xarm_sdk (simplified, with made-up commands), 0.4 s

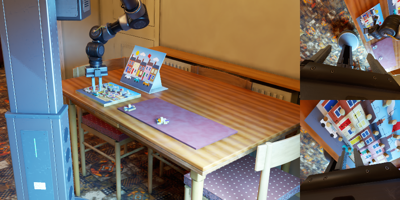R 387 -136 825, 0 0 -100, 35 -93 0, 22. L 316 28 1257, 0 0 -100, 0 -100 0, 110. Base. Camera -1392 -494 1420, 94 4 -34, 5 -100 1
right.set_servo_cartesian([386.8, -136.3, 824.7, 179.8, -0.2, 20.8])
right.set_gripper_position(170)
left.set_servo_cartesian([315.6, 27.6, 1256.9, 180.0, 0.0, 0.0])
left.set_gripper_position(850)
base.move(0.0, 0.0, 0.0)

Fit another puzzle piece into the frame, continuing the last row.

right.set_servo_cartesian([343.4, -184.4, 844.2, 179.9, 0.0, 37.9])
left.set_servo_cartesian([315.8, 27.4, 1256.9, 180.0, 0.0, 0.0])
base.move(0.0, -0.2, 0.0)
